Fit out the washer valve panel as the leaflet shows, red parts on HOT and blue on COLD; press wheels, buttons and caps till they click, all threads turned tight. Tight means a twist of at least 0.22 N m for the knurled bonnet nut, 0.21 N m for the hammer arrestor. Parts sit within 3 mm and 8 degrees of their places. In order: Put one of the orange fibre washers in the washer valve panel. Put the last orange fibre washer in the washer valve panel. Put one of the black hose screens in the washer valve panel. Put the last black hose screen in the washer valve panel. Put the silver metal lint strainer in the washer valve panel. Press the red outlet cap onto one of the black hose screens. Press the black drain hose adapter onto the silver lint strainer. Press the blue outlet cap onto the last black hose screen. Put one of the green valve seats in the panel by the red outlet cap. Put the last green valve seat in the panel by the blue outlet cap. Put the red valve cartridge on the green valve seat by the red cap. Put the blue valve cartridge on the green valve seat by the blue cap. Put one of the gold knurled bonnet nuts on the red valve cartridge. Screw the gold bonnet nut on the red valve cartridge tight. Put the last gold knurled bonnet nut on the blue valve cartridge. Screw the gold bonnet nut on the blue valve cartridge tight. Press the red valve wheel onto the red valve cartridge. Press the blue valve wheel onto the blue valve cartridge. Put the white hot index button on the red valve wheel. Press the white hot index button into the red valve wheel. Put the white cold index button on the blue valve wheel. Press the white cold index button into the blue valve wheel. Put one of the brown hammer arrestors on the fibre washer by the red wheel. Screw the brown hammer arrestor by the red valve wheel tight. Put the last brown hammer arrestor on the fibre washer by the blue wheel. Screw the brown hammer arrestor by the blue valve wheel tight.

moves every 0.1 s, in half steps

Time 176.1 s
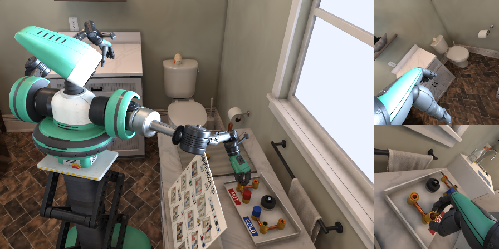C534 R576753509500600499558500418024t515528624i523567626m506566625r490541565l478540557e516666468 L401664631500600499480499402096t515512623i521394624m504394625r487393622l472396602e325661596

hold
R500496500t500498500i500502500m500503500l500500501
R498474502500498500500
R494452510500496500500t500498500e489504479
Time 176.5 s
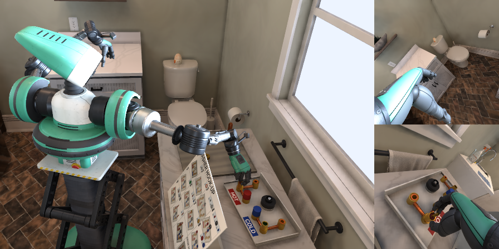C534 R576750509500600499558499419027t515526624i523568626m506568625r490541566l478540559e516666467 L401664631500600499480499402096t515512623i521394624m504394625r487393622l472396602e325661596

R478440535500486500500e491502484
R461442564500478500500
R450458586500472500500
R443476597500468500500
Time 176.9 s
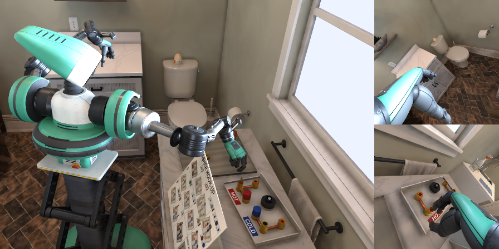C534 R569739521501600500570499428028t515526624i523569626m506569625r490541566l478540559e515666466 L401664631500600499480499402096t515512623i521394624m504394625r487393622l472396602e325661596

R443488601500466502500
R443494603500466502500
R443496603500466500500
R443498603500464500500
